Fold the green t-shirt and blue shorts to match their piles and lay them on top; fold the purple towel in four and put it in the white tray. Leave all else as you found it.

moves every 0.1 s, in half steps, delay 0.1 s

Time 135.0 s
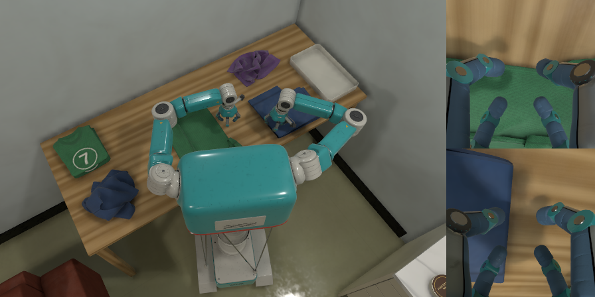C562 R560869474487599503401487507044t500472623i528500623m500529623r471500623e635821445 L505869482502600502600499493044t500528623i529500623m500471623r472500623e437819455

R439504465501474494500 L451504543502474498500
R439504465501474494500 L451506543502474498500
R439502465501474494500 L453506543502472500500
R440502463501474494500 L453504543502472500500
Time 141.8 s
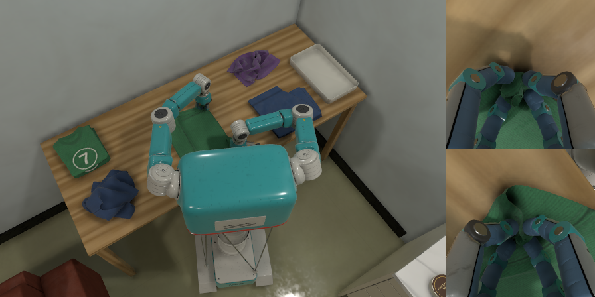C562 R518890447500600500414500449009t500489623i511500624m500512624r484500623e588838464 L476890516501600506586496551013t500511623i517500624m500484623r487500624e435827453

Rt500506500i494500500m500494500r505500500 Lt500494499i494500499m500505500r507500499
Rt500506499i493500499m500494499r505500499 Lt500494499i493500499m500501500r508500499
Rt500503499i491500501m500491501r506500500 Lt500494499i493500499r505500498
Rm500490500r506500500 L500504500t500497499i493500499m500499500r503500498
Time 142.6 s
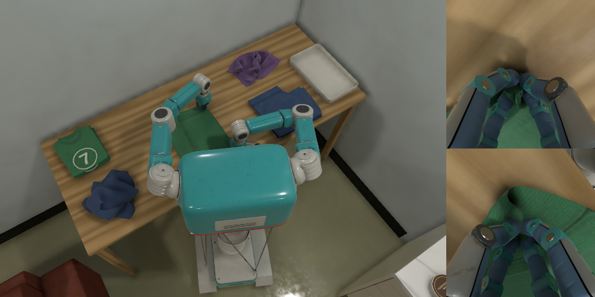C562 R518889447500600500414500449004t500491625i510500626m500508628r490500627e588838464 L477890516501600506586496551007t500507624i511500625m500487623r489500625e435827453

Rt500530477i452500463m500452460r540500460 Lt500466468i458500452m500539459r544500450
Rt500536467i445500444m500445441r544500443 L498502498i459500454m500538460r543500451
Ri446500442m500445440r544500446 L498502496m500538461r543500452
Ri446500441 L496502496
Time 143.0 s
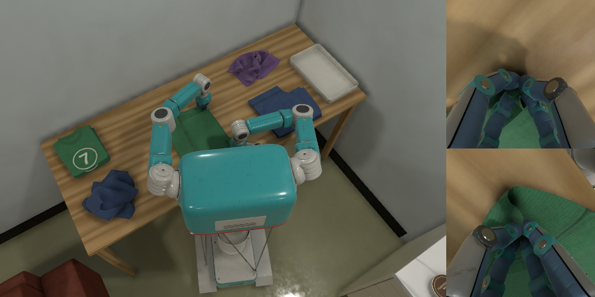C562 R518889447500600500414500449000t500493624i507500628m500507628r492500626e588838464 L477890516502600506586496551002t500505623i509500623m500490621r491500624e435827453

L496502496
L497502494
L497502494
L497502494
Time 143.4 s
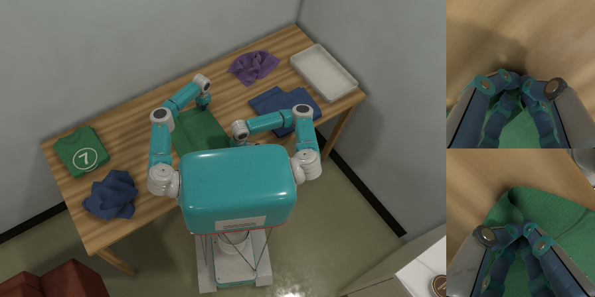C562 R518889447500600500414500449000t500493624i507500628m500507628r492500626e588838464 L476890515502600506586495551002t500505623i509500623m500490621r491500624e434827453

L497502494
L497502494
L497502494
L497502494
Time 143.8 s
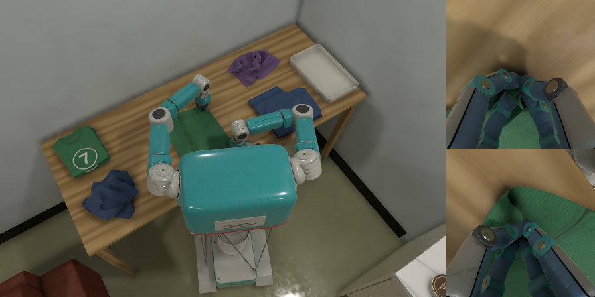C562 R518889447500600500414500449000t500493624i507500628m500507628r492500626e588838464 L476890515502600506586495551002t500505623i509500623m500490621r491500624e433827453

L497502494
L497502494
L497502494
L497502494
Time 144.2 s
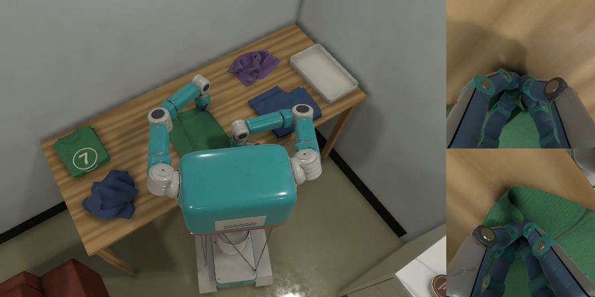C562 R518889447500600500414500449000t500493624i507500628m500507628r492500626e588838464 L476890514502600506586495551002t500505623i509500623m500490621r491500624e432827453

hold
hold
hold
hold
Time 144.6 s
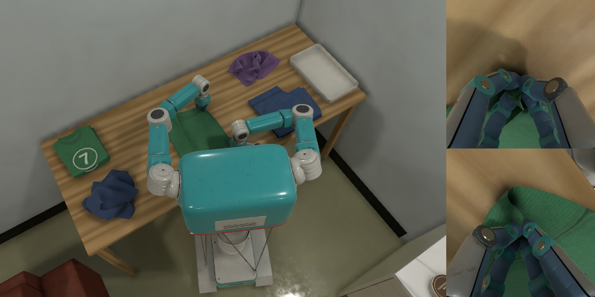C562 R518889447500600500414500449000t500493624i507500628m500507628r492500626e588838464 L476890514502600506586495551002t500505623i509500623m500490621r491500624e431827453

hold
R502496500
R502492500 L498498496
R504484500 L496494496
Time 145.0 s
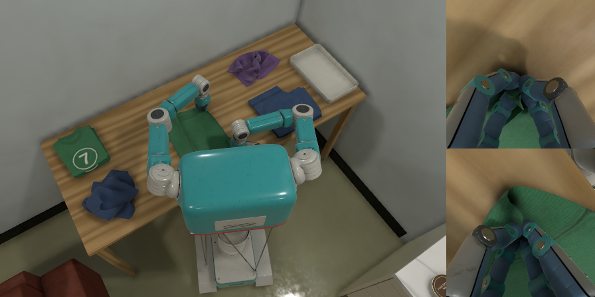C562 R518889447500600500414500449000t500493624i507500628m500507628r492500626e588838464 L476890514502600506586495551002t500505623i509500623m500490621r491500624e431827453

R504478500 L496492496
R504474500 L496488498
R504474502 L498486498
R504474500 L498484498
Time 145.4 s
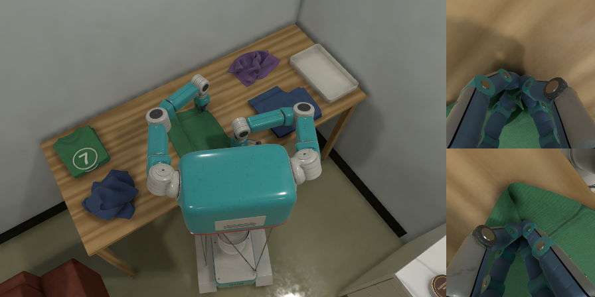C562 R519885448500600500414500449000t500493624i507500628m500507628r492500626e589836465 L475889513502600506586496551002t500505623i509500623m500490621r491500623e430827453

R504474500 L498486496t500467470
R504474500 L496486496
R504476502 L496488496
R504482500 L498488498
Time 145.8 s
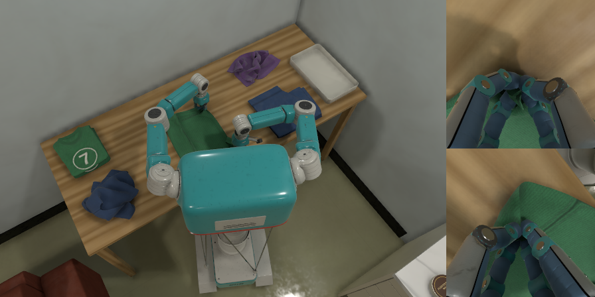C562 R520880448500600500414500449000t500493624i507500628m500507628r492500626e589833466 L474886513502600506586496551002t500505623i509500623m500490621r491500624e429825453

R502486498
hold
R500496500
hold
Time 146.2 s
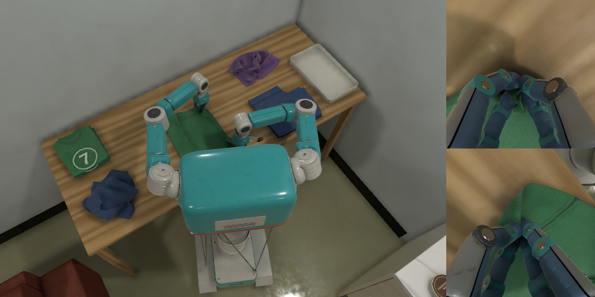C562 R520878448500600500414500449000t500493624i507500628m500507628r492500626e589832466 L474885513502600506586496551002t500505623i509500623m500490621r491500624e428825453

L500496498
hold
hold
hold
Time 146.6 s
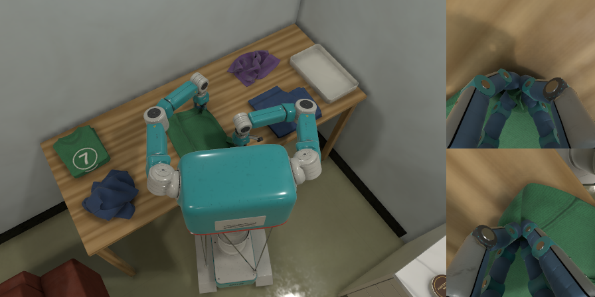C562 R520878449500600500414500449000t500493624i507500628m500507628r492500626e590831466 L474885513502600506586496551002t500505623i509500623m500490621r491500624e428825453

R500494498
R500490498 L498496498
R498486498498500500500 L498494498
R498482496 L496494498500500498500
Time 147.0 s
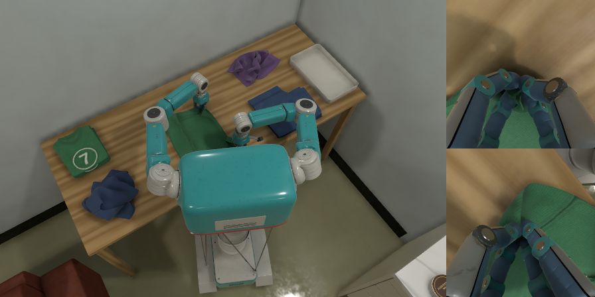C562 R520877449500600500414500449000t500493624i507500628m500507628r492500626e589831466 L474885513502600506586496551002t500505623i509500623m500490621r491500624e428825453

R496478496498500502500 L496492498502500498500
R496474496 L496492496502500498500
R494472495498500502500 L496492496502500496500
R492470495498500502500 L494490495502500496500
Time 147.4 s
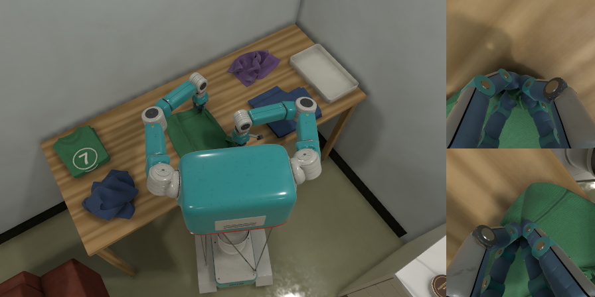C562 R520872448499600498414498449000t500493624i507500628m500507628r492500626e589829467 L473884512503600507586494551002t500505623i509500623m500490621r491500624e426825452

R490468495496500502500 L492490495502500496500e483508494
R489468493496500502500e491472507 L493490493502500496500
R487470491496500504500e491460509 L491492493502500496500
R485472490e487468507 L491492493503500494500
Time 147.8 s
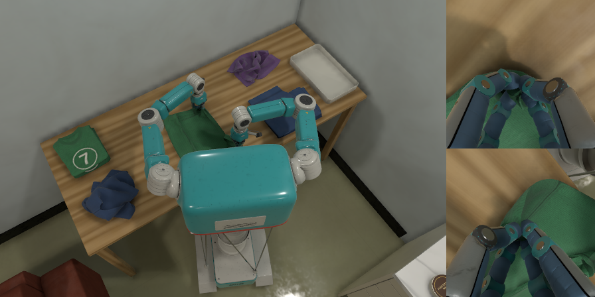C562 R517866447497600495414495449000t500493624i507500628m500507628r492500626e587825468 L472883512506599508586491551002t500505623i509500623m500490621r491500624e422826451

R485474490496500502500e485484504 L493494493503500494500
R483476490496500502500e484492502 L490492495505500492500
R479478490496500504500e482492502 L489494493505500492500
R477476487496500504500 L487492491507500491500
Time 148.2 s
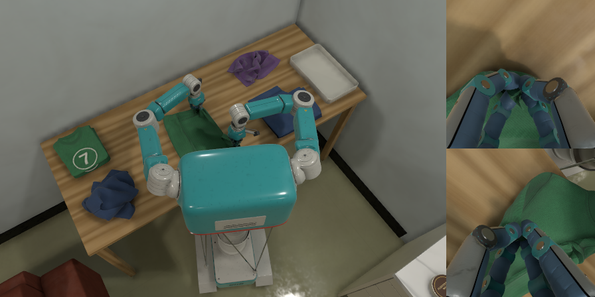C562 R514861445496600493414492449000t500493624i507500628m500507628r492500626e584820469 L470882511511599511585485550001t500505623i509500623m500490621r491500624e417826450

R476478483 L489496491507500491500
R472480483496500502500 L487494493507502491500
R470484483496500504500 L487496491505502490500
R469486485496500504500 L487496491505500490500
